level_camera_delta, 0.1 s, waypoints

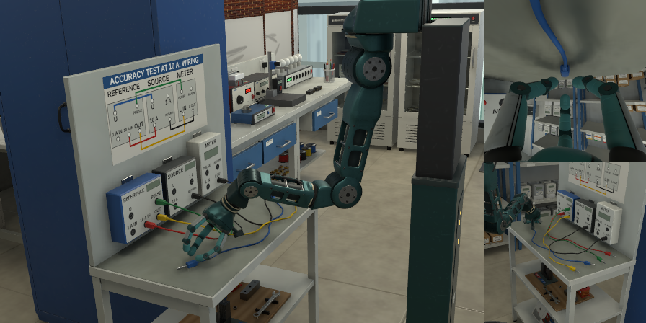R -166 691 1401, -63 64 -44, 23 -38 -89, 29, tips 0 -22 152, 20 11 152, -20 12 153. Base. Camera 1535, -1 30 95, 100 5 0

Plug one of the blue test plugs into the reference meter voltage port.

R499508499500501500499t500500500i500500500m500500500 B500500500
